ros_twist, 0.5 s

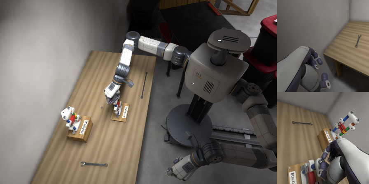R 546 -362 197, 7 7 -100, 99 -13 6, 1, tips 16 35 106, 19 58 108, 6 44 74, -10 41 67, -21 41 60. L 632 138 278, 2 -36 -93, -100 4 -4, 14, tips 17 -26 107, 17 -68 108, 6 -43 74, -10 -40 66, -22 -39 60. Base. Camera 840 169 1157, -39 -40 -83, -68 73 -4

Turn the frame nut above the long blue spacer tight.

right_twist: {linear: {x: 0.000, y: 0.000, z: 0.000}, angular: {x: 0.00, y: 0.00, z: 0.00}}
right_gripper: {position: 0.007}
right_thumb: {thumb_x: -0.005, thumb_y: -0.013, thumb_z: 0.003}
right_index: {index_x: 0.000, index_y: 0.018, index_z: 0.004}
right_middle: {middle_x: 0.000, middle_y: 0.000, middle_z: 0.000}
right_ring: {ring_x: 0.000, ring_y: 0.000, ring_z: 0.000}
right_little: {little_x: 0.000, little_y: 0.000, little_z: 0.000}
left_twist: {linear: {x: 0.000, y: 0.000, z: 0.000}, angular: {x: 0.00, y: 0.00, z: 0.00}}
left_gripper: {position: 0.014}
left_thumb: {thumb_x: 0.000, thumb_y: 0.000, thumb_z: 0.000}
left_index: {index_x: 0.000, index_y: 0.000, index_z: 0.000}
left_middle: {middle_x: 0.000, middle_y: 0.000, middle_z: 0.000}
left_ring: {ring_x: 0.000, ring_y: 0.000, ring_z: 0.000}
left_little: {little_x: 0.000, little_y: 0.000, little_z: 0.000}
cmd_vel: {linear: {x: 0.000, y: 0.000}, angular: {z: 0.000}}
